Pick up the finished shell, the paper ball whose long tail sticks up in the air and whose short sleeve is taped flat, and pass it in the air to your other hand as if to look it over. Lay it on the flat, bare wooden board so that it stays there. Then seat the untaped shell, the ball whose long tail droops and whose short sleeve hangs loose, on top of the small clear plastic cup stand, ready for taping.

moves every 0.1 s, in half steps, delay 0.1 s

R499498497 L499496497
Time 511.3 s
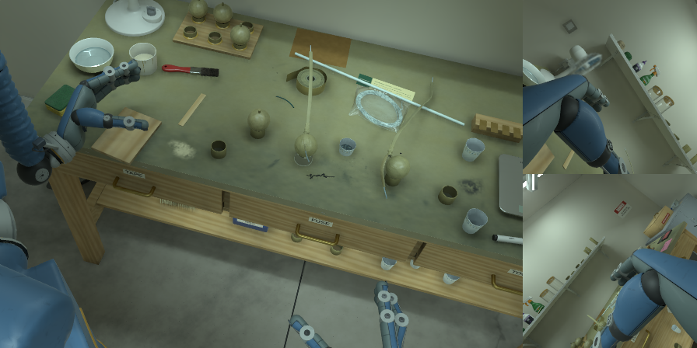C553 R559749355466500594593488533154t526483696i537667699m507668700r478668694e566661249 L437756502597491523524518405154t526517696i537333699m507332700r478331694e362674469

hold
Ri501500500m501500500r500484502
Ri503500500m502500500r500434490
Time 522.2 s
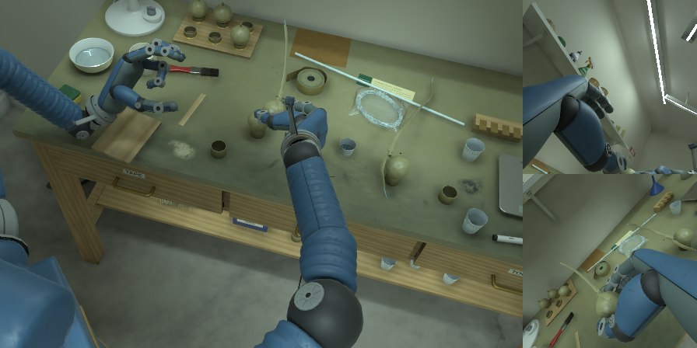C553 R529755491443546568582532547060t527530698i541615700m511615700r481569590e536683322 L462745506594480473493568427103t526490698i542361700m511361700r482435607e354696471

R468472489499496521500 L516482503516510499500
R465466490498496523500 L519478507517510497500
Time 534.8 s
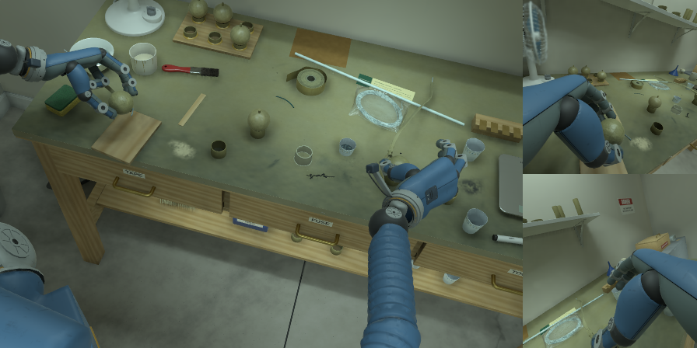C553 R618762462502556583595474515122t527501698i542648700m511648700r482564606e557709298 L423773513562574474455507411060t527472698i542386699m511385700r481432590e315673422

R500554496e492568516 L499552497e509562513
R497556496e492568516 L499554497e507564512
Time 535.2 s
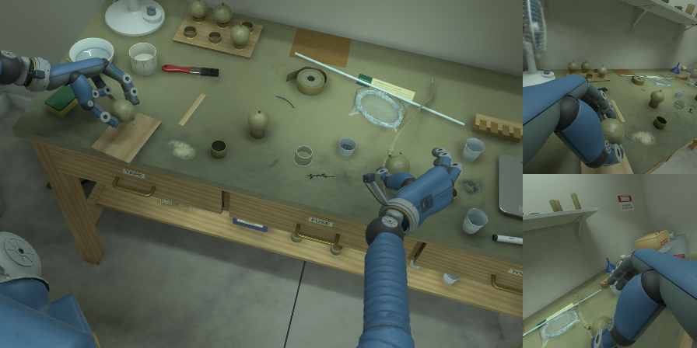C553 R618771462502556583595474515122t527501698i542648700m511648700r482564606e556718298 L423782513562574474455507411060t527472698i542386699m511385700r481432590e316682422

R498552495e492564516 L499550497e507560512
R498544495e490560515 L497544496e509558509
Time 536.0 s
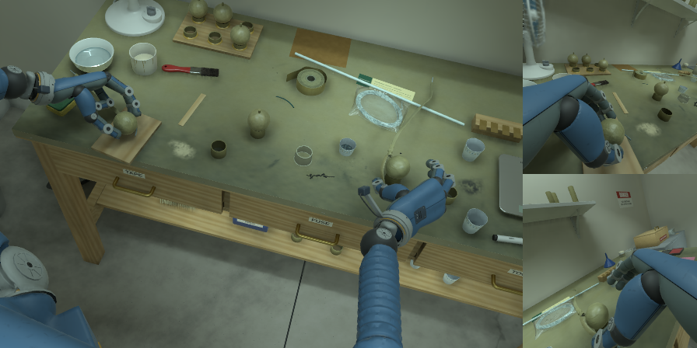C553 R618782462502556583595474515122t527501698i542648700m511648700r482564606e556731298 L423793513562574474455507411060t527472698i542386699m511385700r481432590e316694422

hold
L499498497
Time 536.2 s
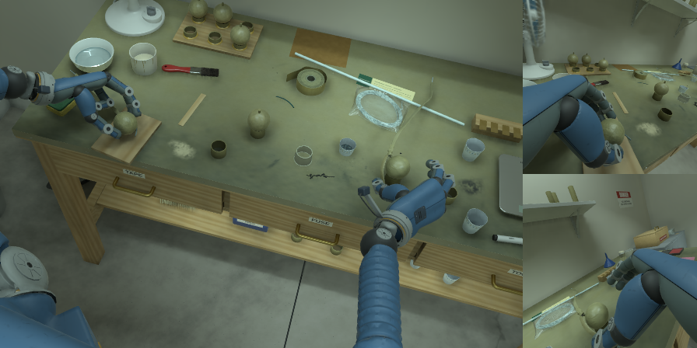C553 R618782462502556583595474515122t527501698i542648700m511648700r482564606e556731298 L423793513562574474455507411060t527472698i542386699m511385700r481432590e316694422

L499502497
L499506497
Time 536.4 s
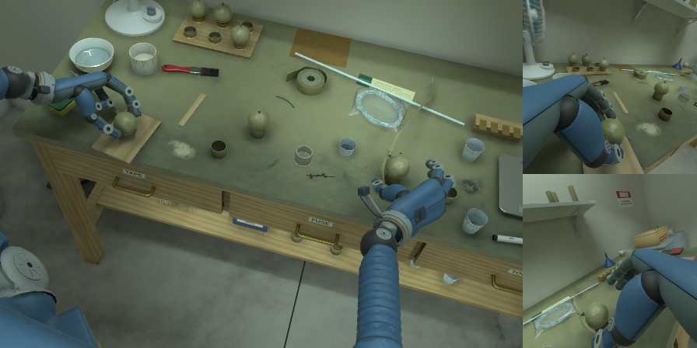C553 R618782462502556583595474515122t527501698i542648700m511648700r482564606e556731298 L423793513562574474455507411060t527472698i542386699m511385700r481432590e316694422

L497510496
L497512496e510506520
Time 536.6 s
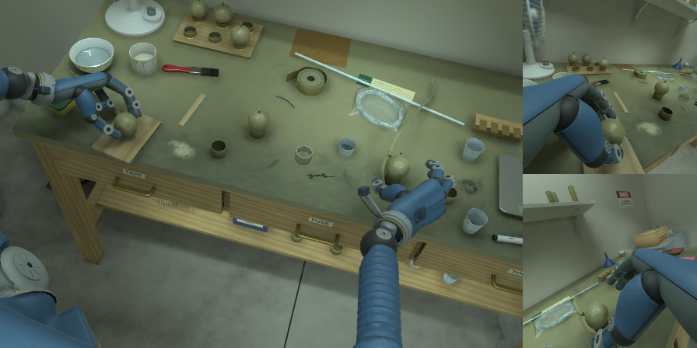C553 R618782462502556583595474515122t527501698i542648700m511648700r482564606e556731298 L423794513562574474455507411060t527472698i542386699m511385700r481432590e316695422

L497512496
L499512497t502488498r500499500
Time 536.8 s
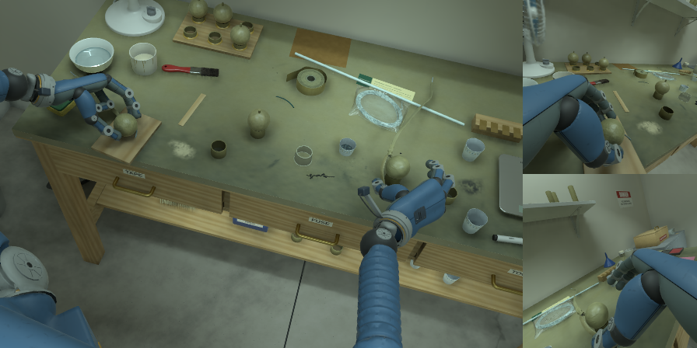C553 R618782462502556583595474515122t527501698i542648700m511648700r482564606e556731298 L423795513562574474455507411060t527472698i542386699m511385700r481432590e316695422

L499512497
L499508497
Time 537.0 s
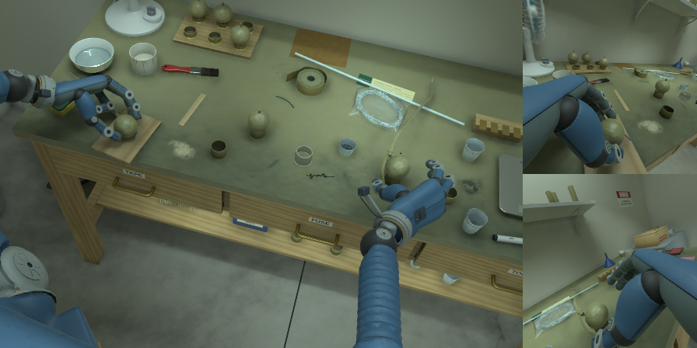C553 R618782462502556583595474515122t527501698i542648700m511648700r482564606e556731298 L423797513562574474455507411060t527471698i542386699m511385700r481431590e316695423

hold
R497496496 L499494497
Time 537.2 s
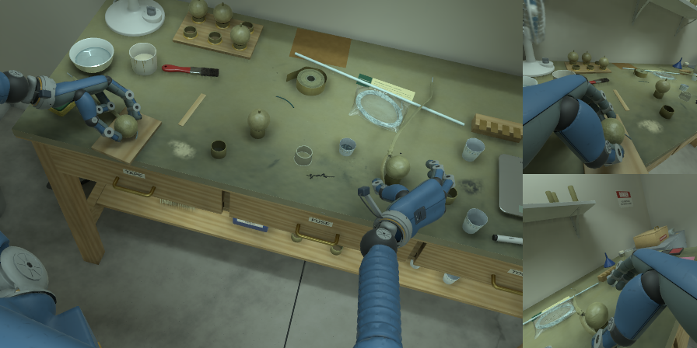C553 R618782462502556583595474515122t527501698i542648700m511648700r482564606e556731298 L423797513562574474455507411060t529471698i542386699m511385700r481431590e316696423

hold
hold
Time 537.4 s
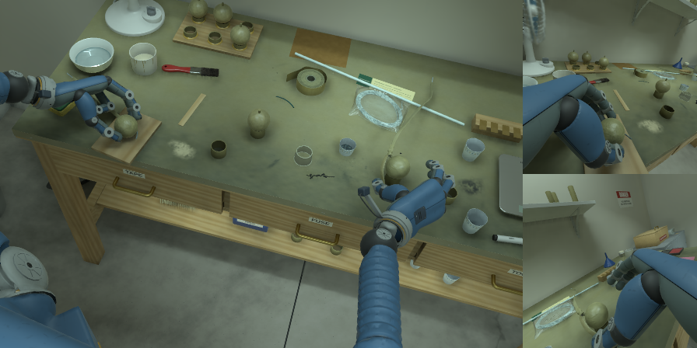C553 R618782462502556583595474515122t527501698i542648700m511648700r482564606e556731298 L423797513562574474455507411060t529471698i542386699m511385700r481431590e316696424

hold
hold
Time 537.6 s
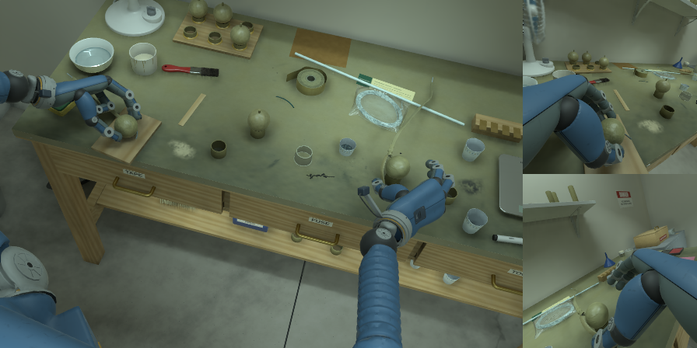C553 R618782462502556583595474515122t527501698i542648700m511648700r482564606e556731298 L423797513562574474455507411060t529471698i542386699m511385700r481431590e316695423

Lt499488498
R498502504t500505500i500496500m500495500 Lt499494499i500503499m500503499
R499512517 Lt501500500i500500501m500501500
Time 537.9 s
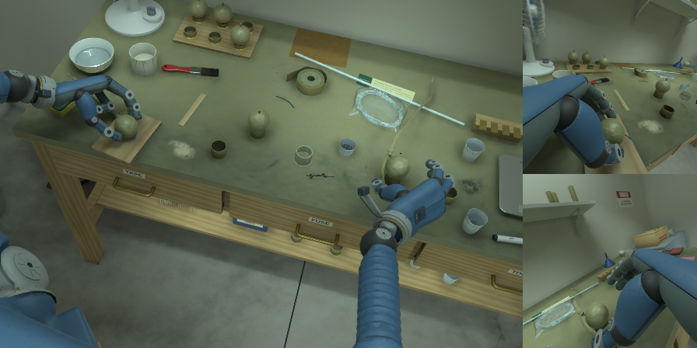C553 R618782462502556583595474515122t527501698i542648700m511648700r482564606e556730298 L423797513562574474455507411060t528471698i542386699m511385700r481431590e316695423

R498526537t500505500i500496500m500495500 L497494496t501501500i500498500m500498500e517494515
R498538555t499505500i500496500m500495500 L496494498t501502500i500497500m500497500e522488515
